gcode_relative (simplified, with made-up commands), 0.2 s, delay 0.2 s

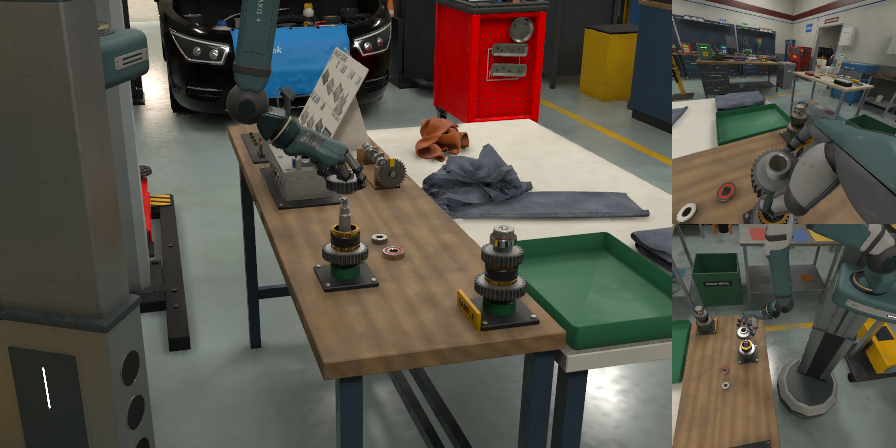R 240 -429 212, 55 -20 -81, -33 -94 0, 42, tips 14 10 125, 16 88 126, 6 45 63. Base. Camera -1202 -833 698, 90 26 -36, 27 -96 -2

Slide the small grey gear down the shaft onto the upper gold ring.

G91 G1 X0.7 Y1.6 Z-18.1 A0.0 B0.0 C0.0 S26.1
